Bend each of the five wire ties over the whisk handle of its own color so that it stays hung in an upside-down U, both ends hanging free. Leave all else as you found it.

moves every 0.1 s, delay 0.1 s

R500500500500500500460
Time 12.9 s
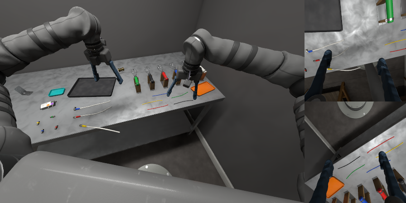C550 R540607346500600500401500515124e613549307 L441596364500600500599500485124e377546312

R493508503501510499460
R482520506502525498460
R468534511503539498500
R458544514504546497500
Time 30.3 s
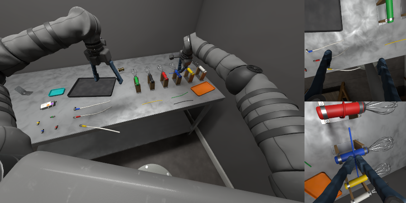C550 R553621424501593536474465590004e577559321 L441596364500600500599500485124e377546312

hold
hold
hold
hold
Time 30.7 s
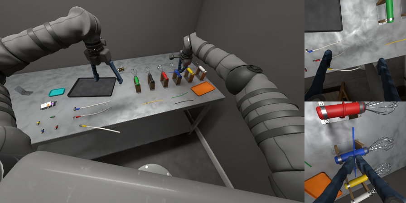C550 R553621424501593536474465590004e577559321 L441596364500600500599500485124e377546312

hold
R500499500500500500531
R500496500500503501500
R499490500499516507500
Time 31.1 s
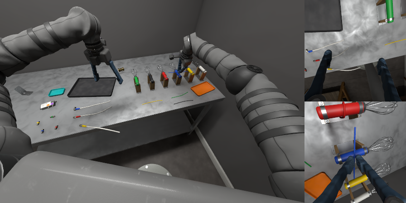C550 R553621424501593536474465590004e577559321 L441596364500600500599500485124e377546312

R498485499498532514500
R497489498496549521500
R496490499497559525500
R496495499496565528500
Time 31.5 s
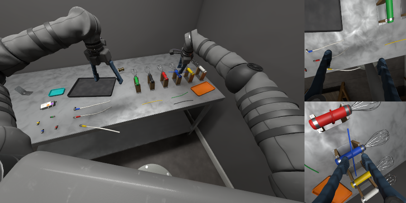C550 R553617424499594534514467593035e575557322 L441596364500600500599500485124e377546312

R496497499496567529500e500506500
R496498499496568529500
R496498499496565528500
R498499500497547520500
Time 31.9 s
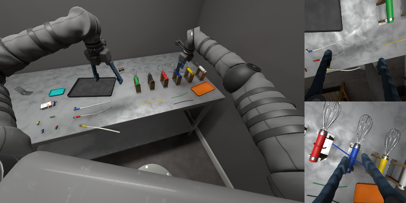C550 R551616424493594532581487557035e575559321 L441596364500600500599500485124e377546312

R499499500499527511500
hold
hold
hold
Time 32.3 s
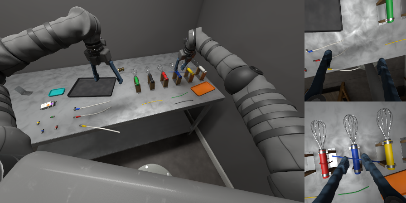C550 R551616424491594533596500528035e577560321 L441596364500600500599500485124e377546312

hold
hold
R500507500498513505500
R500513500497524509500
R500517500497523509500
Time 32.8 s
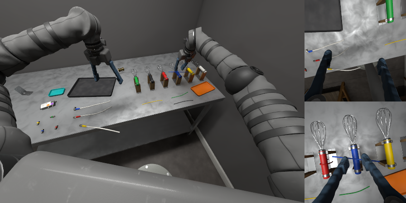C550 R551617424491594533598502521035e577560321 L441596364500600500599500485124e377546312

R500517500
R500513500500500500500
R500508500502489496500
R500506500502482493500
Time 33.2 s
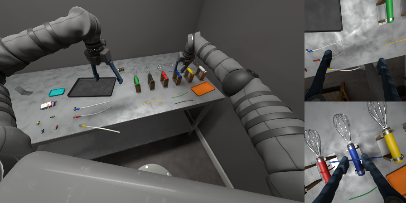C550 R551621424490594533599508507035e576563321 L441596364500600500599500485124e377546312

R500508500502480493500
R500511500501485495500
R500515500
R500519500
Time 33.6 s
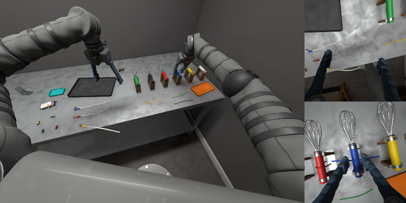C550 R551623424490594533597501526034e576563321 L441596364500600500599500485124e377546312

R500521500500499499490
R500524499
R500525499
R500523499
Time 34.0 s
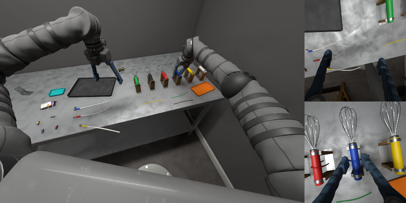C550 R551627424490594534596500527035e576566321 L441596364500600500599500485124e377546313

R500517500
hold
hold
hold
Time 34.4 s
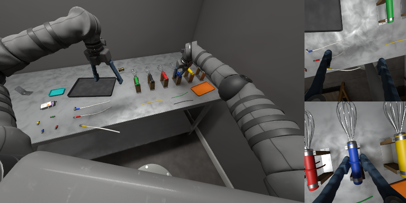C550 R551632424491594533596500527025e575568321 L441596364500600500599500485124e377546312

hold
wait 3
R500501499499499500523
hold
R500499500
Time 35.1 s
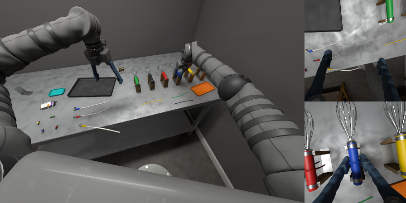C550 R551632424490594533596500528030e574568321 L441596364500600500599500485124e377546312

R500495500500500500500
R500480500
R500465499
R494453493499496499500
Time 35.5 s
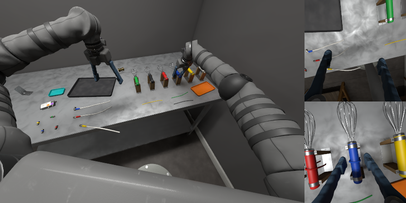C550 R551627424490594533596500528048e576565321 L441596364500600500599500485124e377546312

R486451483498490497500
R471463466497479494500e523485496
R458479451495469491500e523491495
R449492439493461489500e517494496
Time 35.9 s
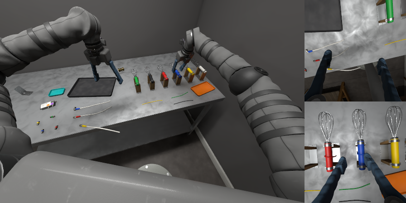C550 R543614415490595529589496545048e583559320 L441596364500600500599500485124e377546312

R445499435492458488476
R445506433492457488500
R445514434491456488500
R448526436491456487500
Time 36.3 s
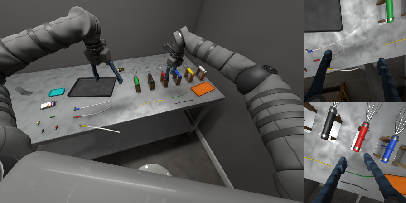C550 R526615394492598518558490581029e585557320 L441596364500600500599500485124e377546312

R451536440491456487500
R455542446491456487500
R460543452492457488500
R466538459492457488500e466508505
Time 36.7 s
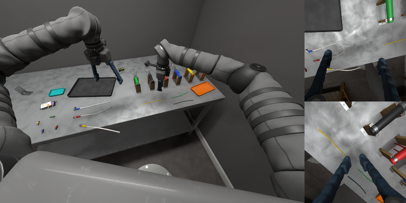C550 R511627376501600507511492599024e576558321 L441596364500600500599500485124e377546312

R473532466492459489500
R482521478494470492500
hold
R497503496
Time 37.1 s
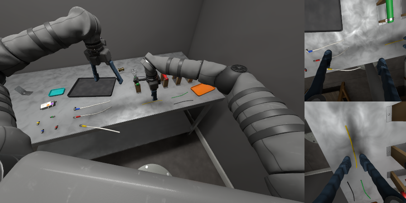C550 R504636368510599503474500597024e568559322 L441596364500600500599500485124e377546312

hold
hold
hold
R500512500500500500484
R499523501
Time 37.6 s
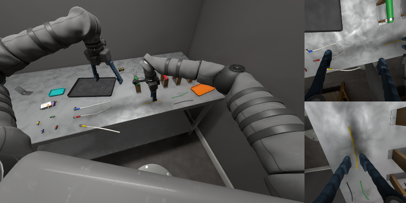C550 R503636367510599503473500596024e567560322 L441596364500600500599500485124e377546312

R499529501
R499525501
R500518500
R500513499
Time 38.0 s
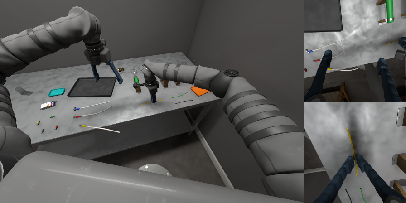C550 R503645367510599502473501596006e566564322 L441596364500600500599500485124e377546312

R500508500
R500505500501500500495
hold
R500505500
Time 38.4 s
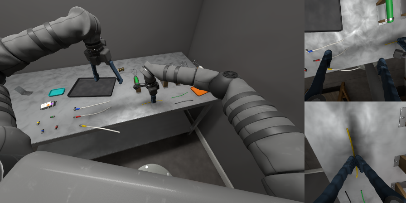C550 R503645368510599503473500596000e566565322 L441596364500600500599500485124e377546312

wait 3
R502491501
R505477504
R513465511501500500500
R522461518502500501500
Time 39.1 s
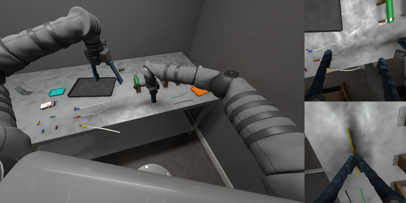C550 R504642368510599503473500596000e568561322 L441596364500600500599500485124e377546312

R531464525505500501500e525481498
R535467529507500502500
R537469531508500502500
R538470532509500502500
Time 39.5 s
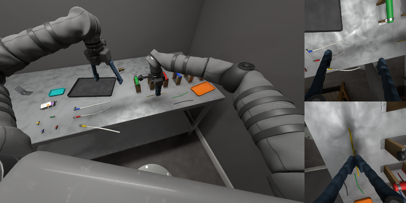C550 R514630376508599509473494596000e577555321 L441596364500600500599500485124e377546312

R538470532509500502500
R538472532509500503500
R539474533509500503500
R540477533509500503500
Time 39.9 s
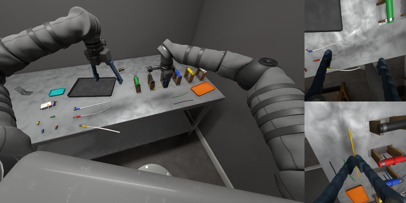C550 R526621387505598519473483595000e586551319 L441596364500600500599500485124e377546312

R541481534509500502500
R542485535510500502500
R543491536510500502500
R544495536510500502500
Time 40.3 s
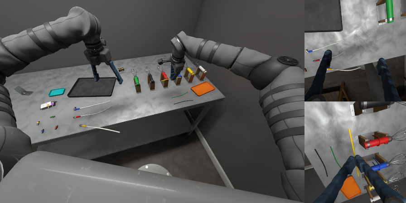C550 R539615398503596528474473593000e594550317 L441596364500600500599500485124e377546312

R545498537510500502500
R545499537510500502500
R544499537510500503500
R544499537509500503500
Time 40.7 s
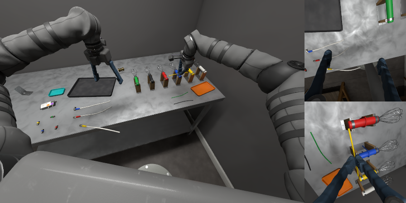C550 R553614410500592538474463589000e599553315 L441596364500600500599500485124e377546312

R544499537510500503500
R544500536509500502500
R545501535507500501500
R542501534
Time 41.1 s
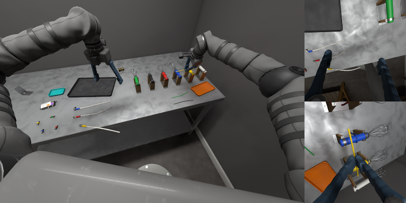C550 R567614422497588547476454585000e600556314 L441596364500600500599500485124e377546312

R535506529
R527510522502500500500
R516509513
hold
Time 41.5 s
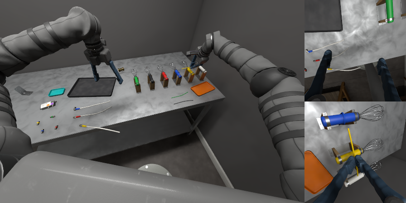C550 R578616431496587549476452584000e594558317 L441596364500600500599500485124e377546312

hold
R500501501
hold
hold
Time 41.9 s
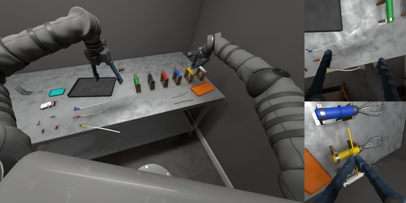C550 R580616432496587550476451584000e593559317 L441596364500600500599500485124e377546312

R501507500
R501513500
R501515500
R500512500
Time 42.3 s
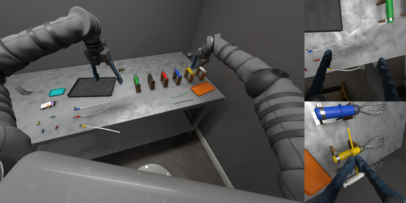C550 R580619432497587550476451584000e593560317 L441596364500600500599500485124e377546312

R500507500
R500504500500500500510
R500501500500500500507
hold
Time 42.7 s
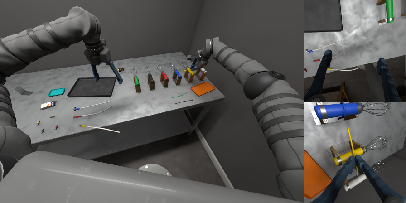C550 R580621432497587550476451584000e593561317 L441596364500600500599500485124e377546312

hold
hold
hold
hold
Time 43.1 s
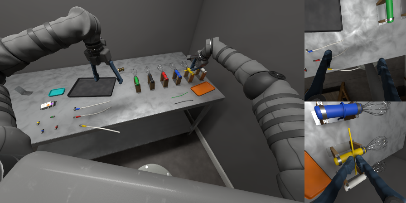C550 R580621432496587550476451584004e593561317 L441596364500600500599500485124e377546312

hold
hold
hold
R501499500500500500531
R501496500500503501500
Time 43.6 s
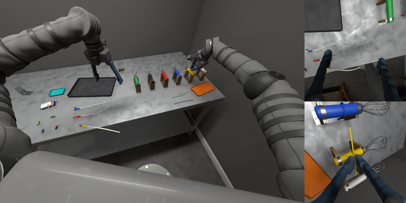C550 R580621432496587550476451584003e593561317 L441596364500600500599500485124e377546312

R500489500498515509500
R498482500497530518500
R496483499495545528500
R496489499494555534500
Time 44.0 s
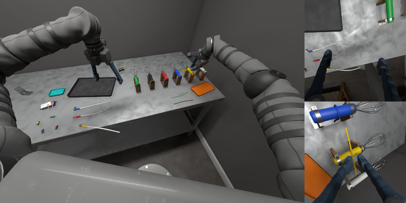C550 R579617432496587549499451587033e592559318 L441596364500600500599500485124e377546312

R496495499493560538500
R495498499493562539500
R495498499493562539500e501508499
R496498499494559537500
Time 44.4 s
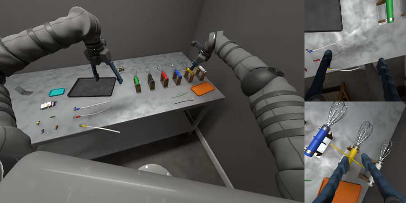C550 R578615432490588546569473567034e590559318 L441596364500600500599500485124e377546312

R498499500496543527500
R499499500497525515500
R499500500499510506500
hold
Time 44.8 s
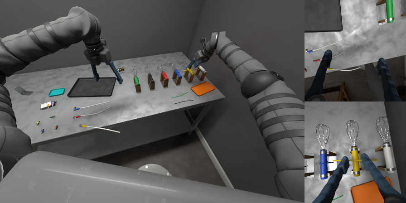C550 R577615431487587547596499529034e591561318 L441596364500600500599500485124e377546312

hold
hold
hold
R500512500
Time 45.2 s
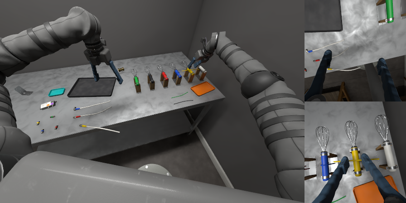C550 R577615431486587547596500527034e591561317 L441596364500600500599500485124e377546312

R500523500
R500529500
R500527500
R500524500
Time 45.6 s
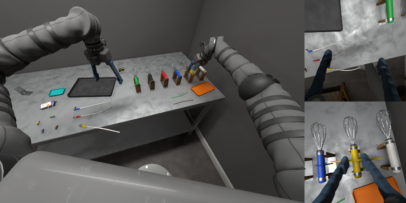C550 R577622432486587547596500527034e591565317 L441596364500600500599500485124e377546312

R500526500500500500490
R500527500
R500527500
R501523499
